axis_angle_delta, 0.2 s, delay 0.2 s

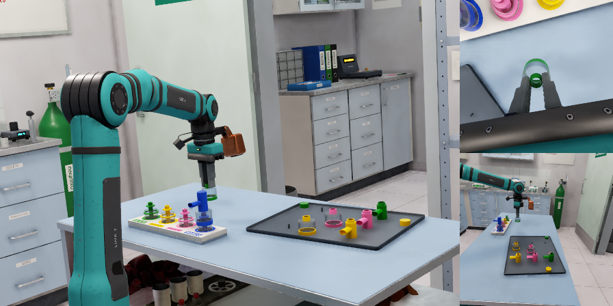R 657 208 116, 0 0 -100, 8 100 0, 19. Camera -708 -1081 530, 74 65 -17, 65 -76 -8

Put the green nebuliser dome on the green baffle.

position: -7.1 9.5 1.4; rotation: 0.86 0.50 0.03 0.4; gripper: 1.5
